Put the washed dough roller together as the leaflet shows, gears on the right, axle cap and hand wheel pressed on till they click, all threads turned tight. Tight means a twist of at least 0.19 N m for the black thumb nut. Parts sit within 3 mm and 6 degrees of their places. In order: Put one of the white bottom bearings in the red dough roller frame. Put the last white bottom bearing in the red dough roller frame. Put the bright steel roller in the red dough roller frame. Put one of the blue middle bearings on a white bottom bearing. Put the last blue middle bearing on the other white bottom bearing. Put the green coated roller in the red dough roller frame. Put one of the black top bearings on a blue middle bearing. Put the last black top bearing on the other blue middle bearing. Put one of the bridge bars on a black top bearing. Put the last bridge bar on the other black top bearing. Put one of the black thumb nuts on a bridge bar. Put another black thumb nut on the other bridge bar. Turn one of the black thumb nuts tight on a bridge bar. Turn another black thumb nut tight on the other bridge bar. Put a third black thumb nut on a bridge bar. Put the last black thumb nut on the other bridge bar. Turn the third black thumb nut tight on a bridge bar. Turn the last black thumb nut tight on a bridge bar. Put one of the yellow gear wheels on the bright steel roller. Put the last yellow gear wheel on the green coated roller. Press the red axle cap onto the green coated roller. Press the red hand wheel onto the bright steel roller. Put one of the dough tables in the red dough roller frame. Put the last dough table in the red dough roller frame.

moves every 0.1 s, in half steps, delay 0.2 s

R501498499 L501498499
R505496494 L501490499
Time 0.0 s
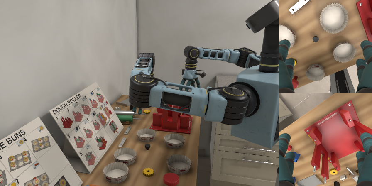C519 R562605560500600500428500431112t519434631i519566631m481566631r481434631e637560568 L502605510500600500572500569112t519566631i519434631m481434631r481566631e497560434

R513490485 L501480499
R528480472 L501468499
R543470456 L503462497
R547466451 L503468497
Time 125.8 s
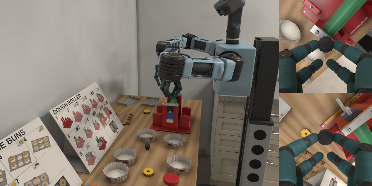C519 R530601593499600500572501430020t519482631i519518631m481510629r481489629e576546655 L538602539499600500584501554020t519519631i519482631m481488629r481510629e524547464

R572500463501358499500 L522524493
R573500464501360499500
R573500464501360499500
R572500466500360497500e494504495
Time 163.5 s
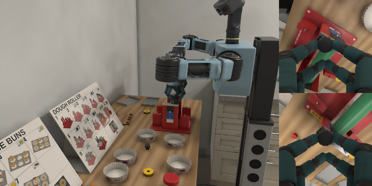C519 R550609587500600500406500466017t517483630i519517631m481505626r481496626e579548657 L539609546500600500401500487018t519516630i519483631m481495626r481505626e521551471

R508498500
hold
hold
Ri499456468
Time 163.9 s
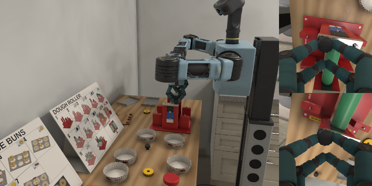C519 R551609587500600500400500493017t517483630i519517631m481505626r481496626e579547658 L541609546500600500401500515017t520516630i519483631m481495626r481505626e521551472

Ri499456467
Rt501523489i499464478m500476484r500523484 Lt499477489i501536478m500524484r500477484
Rt501508498i499486495m500491496r500509496 Lt500492497i500514495m500509496r500491496
R504496498t500499500i500501500m500501500r500499500 L503496497t500501500i500499500m500499500r500501500
Rt501497500i500503500m500503500r500497500 Lt500503500i500497500m500497500r500503500
Rt501495500i500504500m500504500r500496500 Lt500504500i500495500m500496500r500504500
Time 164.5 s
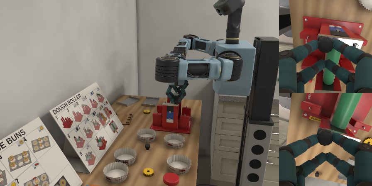C519 R551609587500600500400500493020t517482630i519518631m481507627r481495627e579547658 L541609546501600500401501516020t520518630i519482631m481494627r481506627e521551472

Rt501492500i500506499m500512502r500487502 L503498500t499507500i500492500m500487502r500513502
R500496500t501494500m500513503r500485503 L503496500t499507500i500495500m500486503r500514503
R500486500t501498501i500503500m500512503r500487503 L503486500t499503501m500487503r500513503
R502474504500502500500m500508502r500492502 L498472496500496500500r500508502
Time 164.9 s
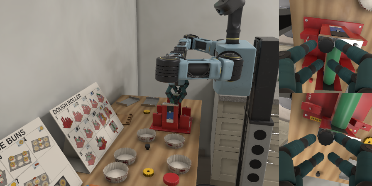C519 R551609587500600500400500494033t518475630i519524631m481516629r481484629e580547658 L541609545501600500401500516034t519525630i519476631m481484629r481516629e521551472

R507476534500512500500r500495501 L480462474500476500500m500495501
R513486569500524500500m500503501r500497501 L457458447500450500500r500503501
R518514611501536499500 L428466413499418501500
R522538636501546499500 L407480388499394501500
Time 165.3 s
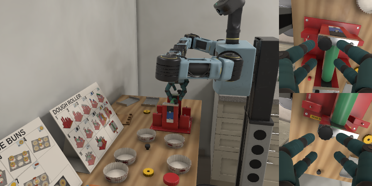C519 R552605591500600499400500499034t518475631i519525631m481524631r481476631e584546661 L538604542501600500400500506034t519526631i519475631m481476631r481524631e522549468

R524558655503552500500 L392492372499380501500
R526566662503554500500 L388502365499372501500
R529570664503554500500 L391526368499372501500
R530570666503556500500 L397554376497376500500
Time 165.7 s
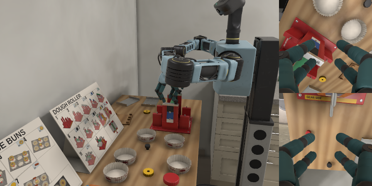C519 R554612613500600499403500525034t518475631i519525631m481525631r481475631e606552670 L523601525500600501414501449034t519526631i519475631m481475631r481525631e532551448

R529570667503556500500 L410592391497388500500
R527570666503556500500 L424620406497400500500e535526464
R526566659503552500500 L437634421499412501500
R525560645503548500500 L447628433499424501500
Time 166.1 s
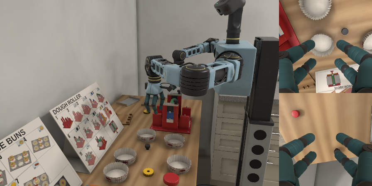C519 R558623639500600499415501552034t518475631i519525631m481525631r481475631e627556671 L508613507501600501460501408034t519526631i519475631m481475631r481525631e541555438

R521546614503538500500 L461604448497442503500
R518534581503526500500 L473574462497460503500
R511520548503516500500 L486544477499476501500
hold
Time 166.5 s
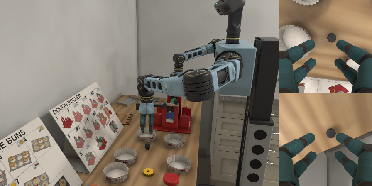C519 R561631658500600499428501570034t518475631i519525631m481525631r481475631e634557670 L500630499501600500494500400034t519526631i519475631m481475631r481525631e543559437

hold
hold
hold
hold
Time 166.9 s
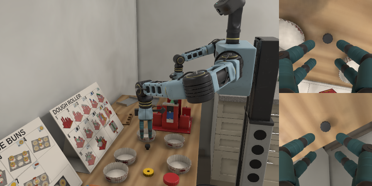C519 R562633661500600500431500572034t518475631i519525631m481525631r481475631e635557670 L499633497501600500500500400034t519526631i519475631m481475631r481525631e543559437

R501508499 L497508497
R501520499 L493520496500500503500
R503540500 L487540494
R503556500 L484556491
R503562500 L485562492
R503560500 L490560493
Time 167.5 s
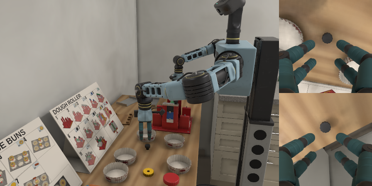C519 R562637661500600500431500572034t518475631i519525631m481525631r481475631e633558670 L498637497500600500500500400034t519526631i519475631m481475631r481525631e542561438

R501550499501498501500 L496552496
R501540499 L501542499
L501526499
R501512499
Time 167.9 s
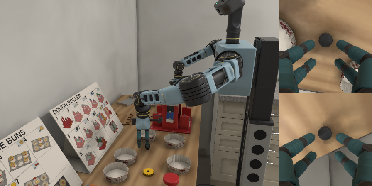C519 R562646661501600500431500572034t518475631i519525631m481525631r481475631e630559671 L496646496500600500500500400034t519526631i519475631m481475631r481525631e540563440

hold
hold
hold
Rt500505500i500495500m500495500r500505500 Lt500494500i500505500m500504500r500495500
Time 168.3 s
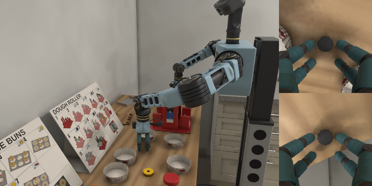C519 R562648661500600500430500572034t518475631i519525631m481525631r481475631e630559671 L496648496499600500500500400034t519526631i519475631m481475631r481525631e540564440

R501500499 L501500501
Rt500505500i500495500m500495500r500505500 Lt500494500i500505500m500504501r500495500
Rt500505500i500495500m500495500r500505500 Lt500495500i500505500m500504501r500495500
Rt500501500i500499500m500498500r500501500 Li500505500m500505500r500496500
Rt500504498i500494498m500494498r500506498 Lt500497499i500503499m500503499r500497499
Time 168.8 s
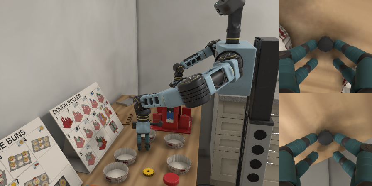C519 R562648661500600500430500572024t518480631i519520631m481520631r481480631e630559671 L496649496499600500500500400024t519519631i519480631m481479631r481520631e540564440

Rt500504498i500493498 Lt500496498i500506498m500504498r500496498
R503498500t500505499i500492498m500494498r500506498 L501498499r500496498
R503488500 L501488499t500494499i500508498m500504499r500495499
R501472499 L503474500
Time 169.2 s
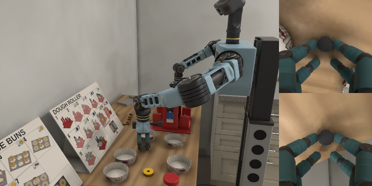C519 R562648661500600500430500572021t518482631i519519631m481514630r481485630e630559671 L496649496499600500500500400021t519518631i519481631m481484630r481516630e540564440

R500448492500490500500 L504448501500496500500
R496428480500474500500 L507422504500490500500m500502500
R490428458500440500500 L516392518500472500500
R484438437499408499500 L526368534500452500500t500496498i500507498m500499500r500501500
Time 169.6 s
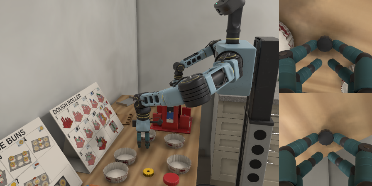C519 R562644661500600501429500570021t518482631i519519631m481512629r481488629e632558671 L496644496499600500501500400020t519517632i519480631m481487629r481512629e541562439

R478450420499382499500 L536352547500434500500t500497498i500506498m500498500r500502500
R478456412499370499500 L541346553500424500500t500498499i500505499m500497501r500503501
R475456409500366500500e469504504 L548350563500412497500t500496499i500508498m500499500r500501500e478460518
R476456408500364500500e445498507 L557362574500402497500i500509498m500502500r500498500e469458531
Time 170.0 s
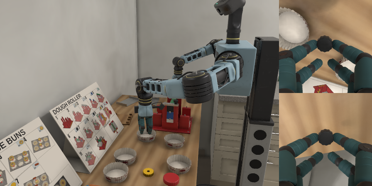C519 R559634652500600500404500529021t518482631i519519631m481512629r481488629e629558671 L500624501499600500525501403021t519517631i519480631m481486630r481512629e542558438

R476458408499364499500e436494504 L569398593501390499500i500509497e454464550
R476458408499364499500 L580438608501378499500t500495498e443474565
R476458408499364499500 L587472618501372499500m500501499e438480576
R478456409500362500500 L590488621501368499500t500495499i500507498
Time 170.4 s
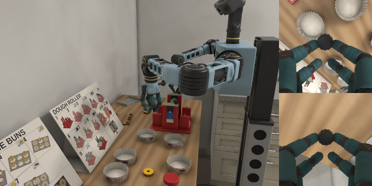C519 R555627637500600500410500457021t518482631i519519631m481512629r481488629e620557672 L509604513498600500571501429019t519517631i519482631m481487630r481512630e536552444

R476456408500362500500 L587498615501376499500
R476456408500362500500 L580506605503386500500
R476458408499364499500e410486480 L560518577503418500500
R476458408499364499500e410478474 L538528548503448500500t500496499i500506498m500499501r500501500
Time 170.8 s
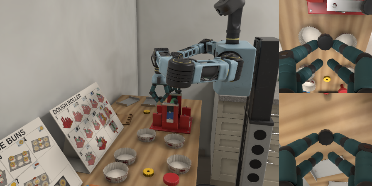C519 R551621623500600501463501407021t518482631i519519631m481512629r481488629e608556670 L522602532499600499600501490019t519517631i519482631m481488629r481511629e527550458

R476458408499364499500 L519524520t500497499i500505498m500498501r500502500
R477456406500364500500 L510516507t500498499m500497501r500503500
R477456406500364500500 Li500504499m500497501r500503501
R477456406499362501500 Lt500497499i500505499m500499501r500501501
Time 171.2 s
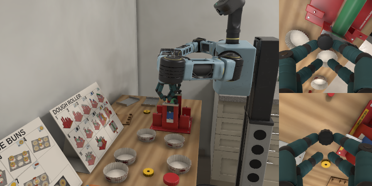C519 R547614609500600501535500406021t518482631i519519631m481512629r481488629e593553666 L527605540499600499598501520019t519517631i519482631m481487629r481512630e524551464

R476458408499362499500 Lt500495499i500507498m500502500r500498500
R476458408499364499500e418478441 Li500508498m500503499r500497499
R478460412499372499500 Lm500503499r500497499
R481468420499384501500 Li500507498m500501500r500499500
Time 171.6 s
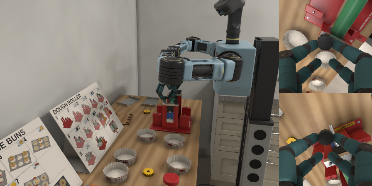C519 R543608594500600501589500455021t518482631i519519631m481512629r481488629e580551658 L528606540499600500598501520019t519517631i519482631m481486630r481513630e524551464

R487490440499412501500 Lt500497499i500506498m500499500r500501500
R493510464499444501500 Li500505499m500497501r500502501
R499516483499472501500 Li500504499r500503501
R501512493 Lt500498499m500497501
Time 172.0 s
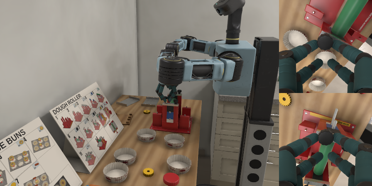C519 R539604582500600501599500513021t518482631i519519631m481512629r481488629e571549651 L528606540499600500598501520019t519517631i519482631m481487630r481512630e524551464

Li500503499r500502500
Lr500502500
Lt500496499i500506498m500501499r500499499
R501500501500500500500 Lt500495499i500508498m500504499r500496499
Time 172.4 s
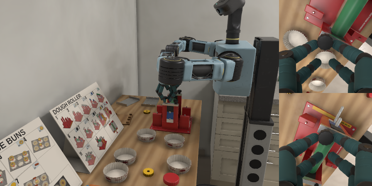C519 R539606581500600500598500521021t518482631i519519631m481512629r481488629e571550650 L528606540499600500598501520020t519517631i519481631m481484631r481514630e524551464

hold
Li500509497m500503499
Li500507498m500501500r500499500
R503498500 Lt500497499i500506498m500499500r500501500
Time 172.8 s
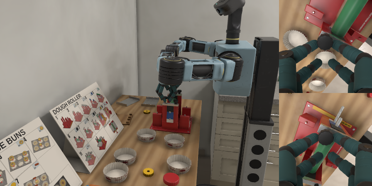C519 R539606581500600500598500521021t518482631i519519631m481512629r481488629e571550650 L528606540499600500598501520019t519517631i519482631m481487630r481511629e524551464

R503502500t500507497i500488496m500496498r500504498 L501502499i500504499m500497501r500503501
R500506500t500509497i500486495m500493498r500507498 L503506494500498497500t500498499
R500512500t500510496i500484494m500492497r500508497 L504512493i500503499m500497501r500503501
R500514500t500510497i500483494m500494498r500506498 L504514496
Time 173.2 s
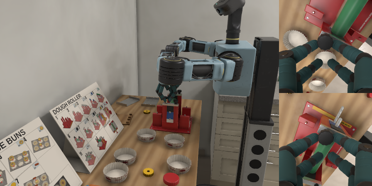C519 R539606581500600500598500521020t518483631i519519631m481510628r481490628e571550650 L528606540499600500598501520019t519517631i519482631m481486630r481512630e524551463

R497512500500524500500i500484495 L498512496500524500500t500497499i500505498m500499500r500501500
R492508500500568500500t500509497i500486495m500498499r500502499 L489508498500568500500t500496499i500507498m500502499r500498499
R485504502500610500500t500508498m500499500r500501500e496496496 L480506501500610500500t500495498i500509497m500505498r500495498e500502497
R482500505500636500500i500489496m500501500r500499500e497494497 L475502504500636500500t500493498i500510497m500506498r500494498e498500509
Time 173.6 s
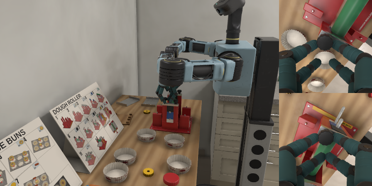C519 R538608581500600500599500515019t518483631i519518631m481506627r481493627e570552650 L528608539500600500599500515019t519517631i519482631m481485630r481514630e524552462

R481500509500646500500t500507498i500490497r500499501e500492500 L476500511500646500500e495500512
R482500514500650500500i500491497m500502501r500498501e503496503 L477500517500648500500e492502515
R487500518500650500500t500506498i500492497m500502501r500498501e506496505 L481500521501650501500i500509497m500501500r500499500e491506522
R490500520500650500500e509498508 L486500525501650501500t500495499i500508498m500499501r500501501e490502523
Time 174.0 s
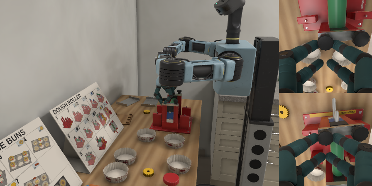C519 R535608582501600500585500448020t518482631i519518631m481507628r481492628e570550650 L524608539501600500585499448018t519517631i519482631m481490629r481509628e524552464

R495500523501650501500i500492498r500498501e512498511 L491500527501652501500t500496499i500506498m500497501r500503501e488500527
R500500524501652501500r500499500e513496512 L497500530500652500500i500505498m500496501r500504501
R504500525501652501500t501507498i500491497m500499500r500501500e515496513 L503500530500652500500t500497499i500504499m500496501r500504501
R508502524500652500500i500490497e516496515 L508500529501650501500m500496501r500504501
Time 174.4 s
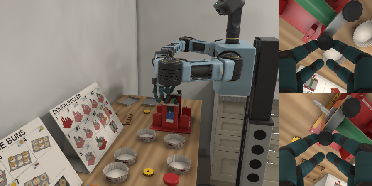C519 R533608585501600500521500402020t518482631i519518631m481509628r481490629e572550651 L521608543501600500521500402019t519517631i519482631m481489629r481510629e522552467

R512500522500650500500 L514500526501650501500m500499500r500501500
R518500519500650500500 L519500523501650501500t500496499i500508498m500502500r500498500
R522500515501650501500t500506498i500491497m500501500r500499500 L525500520501652501500t500494499i500510497m500504499r500496499
R525500512501652501500t500505498i500492497m500502500r500498500e516494512 L528500514500652500500r500496499
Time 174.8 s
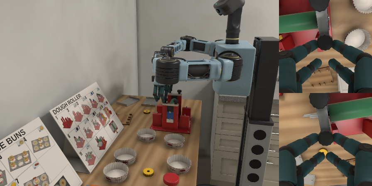C519 R534608589501600500443500418020t519483631i519518631m481508628r481491629e575549654 L522608548501600500443500418019t519517631i519482631m481486630r481513630e521553472

R526500507501652501500t500504499i500492498 L530502509500652500500t500495498i500509497r500498499e496504513
R526500502500652500500t500504499 L531502501500650500500t500496499i500507498m500499500r500501500e498502509
R525502496500650500500t500507498i500487496m500497499r500503499 L531502496500650500500t500497499i500506499m500497501r500503501e500496500
R525502490500650500500t500508497i500485495m500495498r500505498 L531500490500650500500t500498499i500505499m500496501r500504501
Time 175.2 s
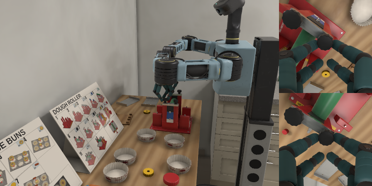C519 R537608591500600500401500486020t518483631i519519631m481510628r481490629e577548656 L526608550500600500401500485018t519516631i519482631m481489629r481510629e520554474

R521502489500626500500 L524500489500626500500i500504499
R512500492500584500500i500487495m500498499 L515500489501584499500m500497501r500503501
R507500495t500507498i500487496m500499500r500501500 Lt500496499i500506498m500501500r500499500
Lt500494499i500510497m500505499r500496499
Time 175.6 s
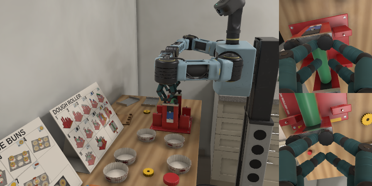C519 R541608590500600500418500558019t518483631i519519631m481507627r481493627e578548656 L530608550500600499418500557019t519517631i519482631m481486630r481513630e521554474

Lt500493498m500506498r500494498
Lt500494498m500504498r500496498
Ri500489496m500501500r500500499 Lt500496499i500508498m500500499r500500499
R503500500501504499500t500504499i500494498m500501500r500500499 L500502497500502500500t500498500i500504499m500499501r500501501
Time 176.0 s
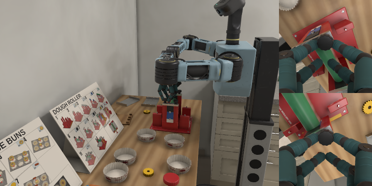C519 R541608590500600500425500567020t518483631i519518631m481507628r481492628e578548656 L530608549501600500426500567018t519516631i519482631m481489629r481510629e521554473

R504500498501512499500t500501500i500500501m500499500r500500501 L500502492500510500500t500500501i500501500m500499501
R500502500501490499500t500498500i500502500m500502500r500498501 L494502492500488500500t500502500i500498500m500497501r500503501
R493502505500444500500t500496500i500504500m500504500r500496501e499498499 L489502498500444500500t500504499i500496499m500495500r500505500
R486502506500398500500t500494500i500505499m500510501r500490501 L482500502500396500500t500506499i500493500m500491501r500509501
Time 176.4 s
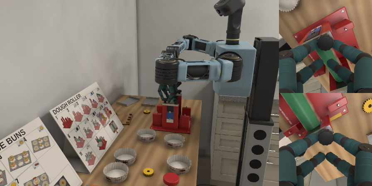C519 R541608590500600500427500568022t518482631i519520632m481508628r481492628e578548656 L530608549501600500427501569021t519518632i519481631m481489629r481511629e521554473

R480500507500368500500m500511502r500489502 L479500505499366501500t500505499i500494500m500491501r500509501
R480498504500354500500t500498500i500501500m500510503r500490502 L480500504499354501500t500503500i500499500r500508501
R479498500499350501500m500507502 L480498501499350501500t499500500m500496501r500505501e500496497
R480498495499350501500t500501500r500496501e488506492 L480498495500350500500t500499500e504494493
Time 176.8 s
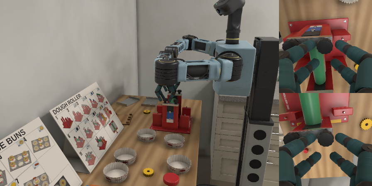C519 R539609591500600500401500515032t518476631i519524631m481518630r481481630e577549656 L527609549501600500401501514033t519524631i519475631m481480630r481520630e521554473

R480500490500350500500m500503501e484502488 L480498490500350500500e504494490
R481498485500350500500e481500482 L481500485500350500500m500499500r500501500e502496486
R484500482500348500500e479500481 L485500481499350501500
R489498479500348500500 L489500479499348501500
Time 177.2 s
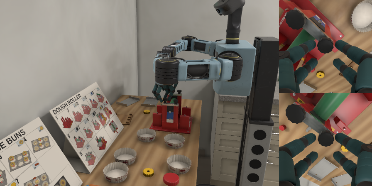C519 R535609590500600500421500438030t518477631i519523631m481522631r481478631e575549654 L524609548501600500422501438031t519523631i519477631m481478631r481522631e521553472

R493498478500348500500 L493498478499348501500
R498498476499350501500 L499498477500350500500
R503500476500350500500r500499500 L503498476500350500500e507500477
R507500477500350500500 L509500476500350500500e509494476
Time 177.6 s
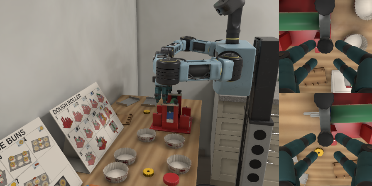C519 R533608586500600500492500400030t518477631i519523631m481523631r481478631e572550652 L522609545500600500492500400031t519523631i519477631m481477631r481523631e522553469

R512500478500350500500e490502491 L512500478500348500500
R518500481500348500500e493504493 L518500481500348500500
R520498484499348501500e497500497 L519498485500350500500
R524500489500350500500e499502499 L522500488500350500500
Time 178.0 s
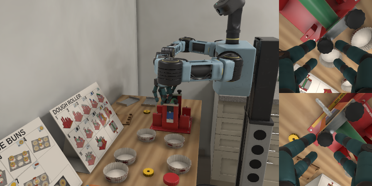C519 R534608583500600500567500425030t518477631i519523631m481523631r481477631e570551650 L523609541500600500567500426031t519523631i519477631m481477631r481523631e523552465

R525500493500350500500e501502501 L524498492500350500500
R522498496500374500500 L522498496500374500500
R515498498500416500500 L515498498500416500500
hold
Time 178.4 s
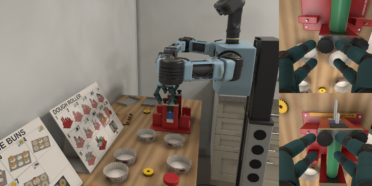C519 R538608581500600500600500496030t518477631i519523631m481523631r481477631e570551650 L526609540500600500600500496031t519523631i519477631m481477631r481523631e524551463

hold
hold
hold
hold
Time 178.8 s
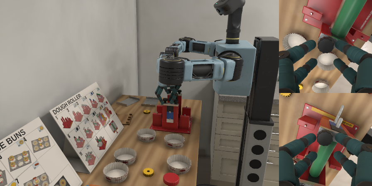C519 R539608581500600500599500514030t518477631i519523631m481523631r481477631e571551650 L527609540500600500599500514031t519523631i519477631m481477631r481523631e524551463

R503498500500494500500t500505500i500495500m500494500r500504500 L503498500500494500500t500495500i500505500m500505500r500496500
R503498500499488499500 L504496501499488501500
R503498500499488499500t500505500i500495500r500504500 L504496501499486501500t500495500i500505500r500496500
R501498501499498501500t500502499i500497499m500497499 L503498500500498500500t500498499i500503499m500503499r500497499
R494498500500542500500t500506497i500490496m500491496r500509497 L494498500500540500500t500492497i500512496m500511496r500489496
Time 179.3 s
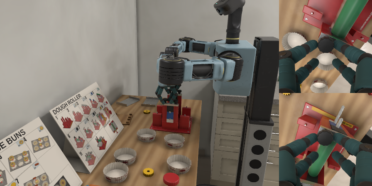C519 R539608581501600500598499518022t518481631i519519631m481518631r481480631e571551650 L528608540500600500598500518023t519519631i519481631m481481631r481519631e524551464

R489498501500588500500t500510496i500484494m500485494r500515495 L489498501500588500500t500487494i500520491m500519491r500481492
R482498502500624500500t500511496i500483493m500485493r500515494e494494492 L482498502500624500500t500485494i500522490m500520491r500481491
R480498507500642500500t500512496i500482493m500489495r500511495e499494499 L480498507500642500500t500485494i500522490m500513494r500487494
R481498512501648501500t500511496i500484494m500495498r500504498e501490501 L482498511500648500500t500486495i500520491m500507497r500492497
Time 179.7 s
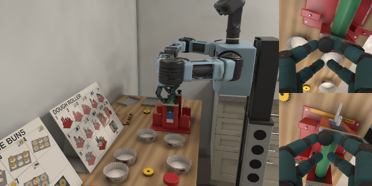C519 R537608581501600500599499484019t518482630i519518630m481506626r481492627e570551650 L526608540500600500599500485019t519518630i519483630m481495626r481506626e524552464

R484498515500650500500t500509497i500486494m500498499r500502499e503496503 L484498515500650500500t500487496i500519493m500506498r500494498
R488498519500650500500t501508497i500487495m500499500r500501500e507494507 L488498519500652500500t500488496i500518493m500505498
R491498522500650500500t501507498i500488496m500500501r500499500 L491498522500652500500t500489497i500517494m500504499r500496499
R495498523501650499500i500489496 L497498524500652500500t500491497i500515494m500503499r500497499
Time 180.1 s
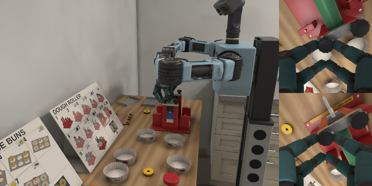C519 R534608583500600499557499418019t518482630i519518630m481506626r481492627e571550651 L523608542500600500558500418019t519517630i519482631m481494626r481506627e523552466

R501498523501652499500m500501500 L502498524500652500500t500492497i500513495m500501500r500499500
R507498522501652499500t500506498i500490496r500499500e513496512 L507498522500650500500t500493498i500511497m500499501r500501501
R512498522500652500500i500490497m500501500e519492518 L512498522500650500500t500494498i500509497m500497501r500503501
R516498520500650500500 L515498519500650500500t499495499i500508498m500497501r500503501
